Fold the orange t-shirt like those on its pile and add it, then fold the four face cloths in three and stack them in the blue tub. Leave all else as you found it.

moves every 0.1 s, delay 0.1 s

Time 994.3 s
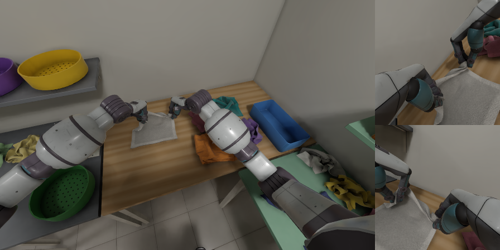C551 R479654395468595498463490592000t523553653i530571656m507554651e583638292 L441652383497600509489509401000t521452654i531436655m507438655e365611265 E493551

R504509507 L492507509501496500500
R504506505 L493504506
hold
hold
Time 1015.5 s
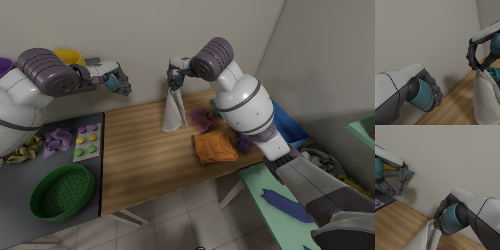C551 R486592378472595515464475590000t522556652i530575653m505570654e587624308 L439593369522595523493525403000t520449652i530435655m506436654e346587256 E493551

Li500501500
hold
hold
Li500502499
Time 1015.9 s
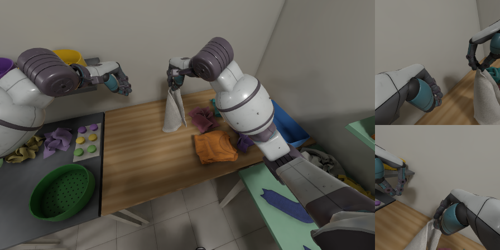C551 R486592378472595515464475590000t522556652i530575653m505570654e587624308 L439593369522595523493525403000t520449652i530435655m506436654e346587256 E493551

hold
hold
hold
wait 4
R499500501500501500500 L502503496500498499500t501499500i500501500
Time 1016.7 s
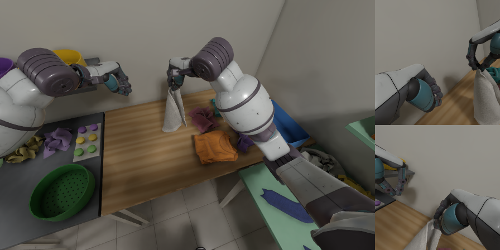C551 R486592378472595515464475590000t522556652i530575653m505570654e587624308 L439593369522595523493525403000t520449652i530435655m506436654e346587256 E493551

R498499502499502500500 L503506492500495497500t501507501i500493501m500493501
R498498502499502500500 L504508490500494497500t500517501i501484502m500487501
R497498501499502500500 L504508489501493496500t500522500i500478500m500483500
R497499502499503500500 L505509488501493495500t500517500i500483500m500485500
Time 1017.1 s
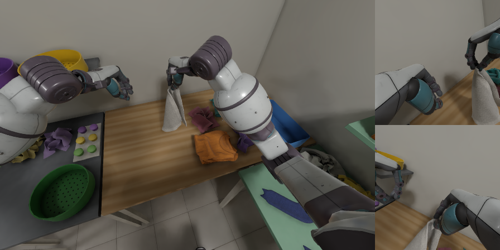C551 R485592379473595514467477591000t522556652i530575653m505570654e586624309 L440596366524594525502526403020t520463653i531421656m506424655e346590253 E493551

R496499502499503500500 L505510487500492495500i499492499m500489500
R495498503498503500500 L506511486500491495500t501503500
R494498503498503500500 L507514486501489494500
R493497504498504500500 L507515485501488493500t501499500i500501499
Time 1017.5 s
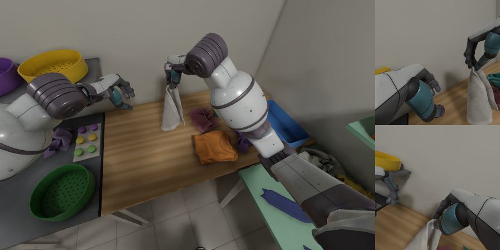C551 R483591380473595513471479593000t522556652i530575653m505570654e582624311 L443600360528591530518526405038t521472653i530413655m506414655e347595248 E493551

R493497504498505501500 L507516485501487492500e507518488
R491497504497505501500 L506516486501486492500e509520489
R490498504497505500500 L506516487501486491500
R489498505497505500500 L504517490500485490500
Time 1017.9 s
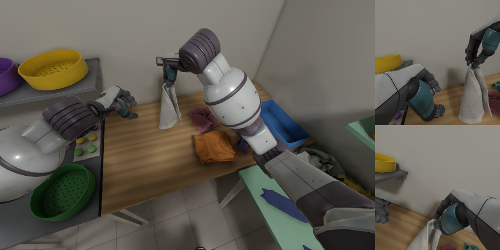C551 R480590382473596511478483596000t522556652i530575653m505570654e576623314 L446607355533587537539524411037t521471653i530414654m506414655e351604243 E493551

R489496506497506501500 L503516493501484490500
R488496506497508501500 L503516497502484492500
R487498506498509501500 L506516500504484493500
R486498505498509501500e483494509 L509516503505484493500
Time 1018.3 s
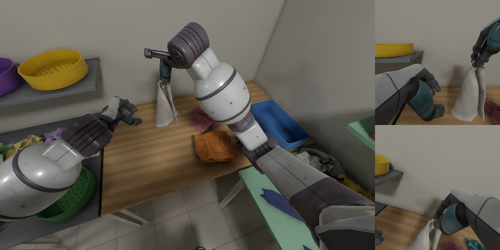C551 R475589384473596510488487598000t522556652i530575653m505570654e568621317 L447613353534581548562519424037t521471653i530414654m506413655e361618240 E493551

R486498505498509501500e489488513 L511515505505484493500e534535503
R487497505498509501500e494484515 L513513506504485494500
R487497505498509501500e491486512 L515512508504486494500
R487498504498508501500e489489509 L515511508504488495500
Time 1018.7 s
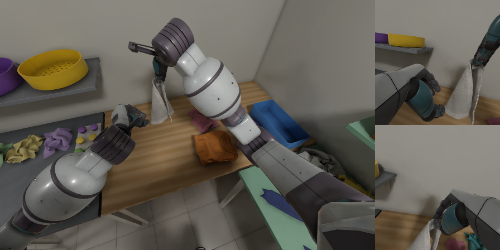C551 R469588386472596510502490599000t522556652i530575653m505570654e564616322 L452618356530574560579516441037t521471653i530414654m506413655e375631241 E493551

R487498503498507501500e490490509 L514509508503489495500
R488499503498506501500e493489509 L512507508503490496500
R490499503498505501500e494489509 L512507509503491496500
R491498503499505501500e496489508 L511506509502492497500
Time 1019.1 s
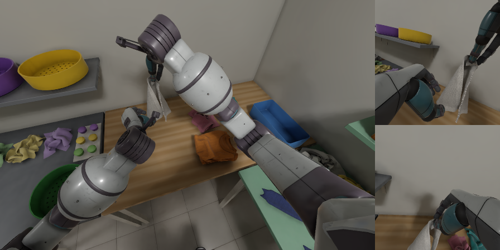C551 R464587387472596510511493599000t522556652i530575653m505570654e560611326 L457621360525569568588513454037t521471653i530414654m506413655e389640244 E493551

R492499502499504501500e497490508 L510506508502493497500
R492498502499504501500e498489508 L508504507502494497500
R493500502499503500500e498490507 L507504506502495497500
R496499501500502500500e499493504 L504501504
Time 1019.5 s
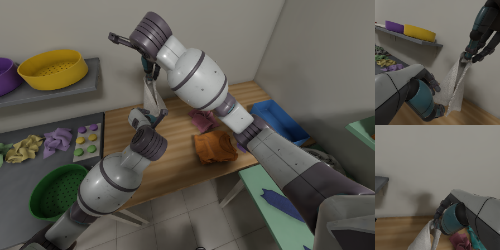C551 R460587388472595510517495598000t522556652i530575653m505570654e559607329 L460623363522566572592510463037t521471653i530414654m506413655e397644247 E493551

R499500500 L502501501500499500500
hold
hold
hold
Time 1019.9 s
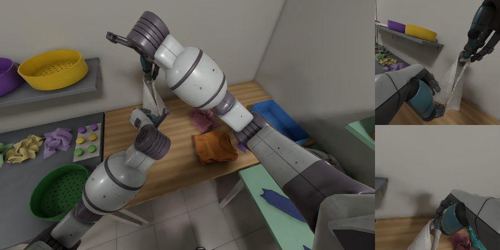C551 R460587388472595510517495598000t522556652i530575653m505570654e559606329 L460624364521566572593510463037t521471653i530414654m506413655e398644247 E493551

hold
hold
hold
hold
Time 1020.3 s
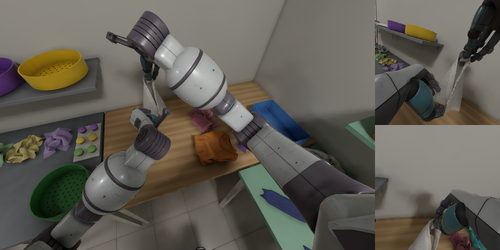C551 R460587388472595510517495598000t522556652i530575653m505570654e559606329 L460624364521566572592510463037t521471653i530414654m506413655e398644247 E493551

hold
Rt504529486
hold
Rm502489495
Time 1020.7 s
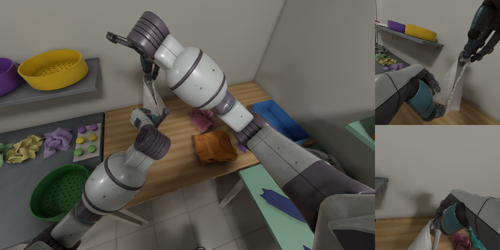C551 R460587388472595510517495598000t522556652i530575653m505570654e559606329 L460624364521566572592510463037t521471653i530414654m506413655e398644247 E493551

hold
hold
hold
hold
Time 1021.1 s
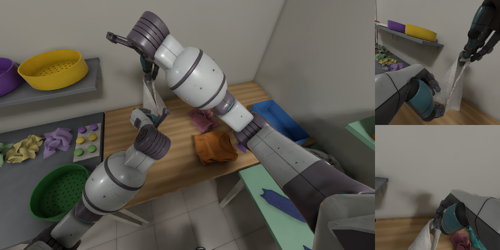C551 R460587388472595510517495598000t522556652i530575653m506570654e559606329 L460624364521566572592510463037t521471653i530414654m506413655e398644247 E493551

hold
hold
hold
hold
